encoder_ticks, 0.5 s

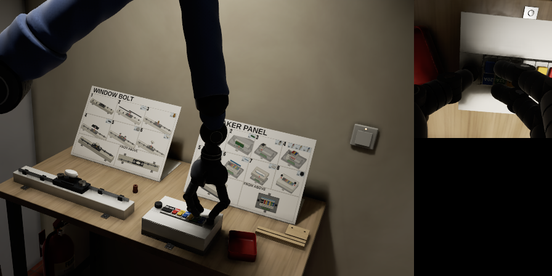R joints 1 135 -83 126 -5 9 33, 125 -782 106, 1 -1 -100, 48 88 0, 22, tips 0 -23 177, 15 22 178, -15 21 178. Torso joints 759. Base. Camera -966 -582 829, 90 -15 -40, -12 -99 9
2055,3589,1104,3484,1989,2146,2420,22,0,-23,177,15,22,178,-15,21,178,759,0,0,2048

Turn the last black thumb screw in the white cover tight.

1991,3596,1079,3488,2075,2143,1803,22,0,-23,177,15,22,178,-15,21,179,758,0,0,2048
